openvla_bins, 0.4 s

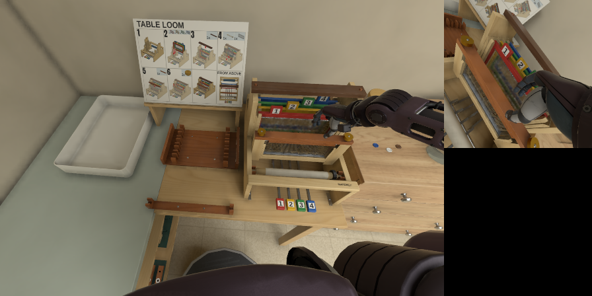R 316 -60 600, 0 56 83, -29 -79 53, 38, tips 12 14 104, 20 65 106, 5 65 105, -8 34 55, -18 33 50. Base. Head -10 56. Camera 1489, 0 -56 -83

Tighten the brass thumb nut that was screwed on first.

175 131 126 127 96 81 122 128 128 128 128 128 128 128 128 128 128 128 128 128 128 128 128 128 128 128 128
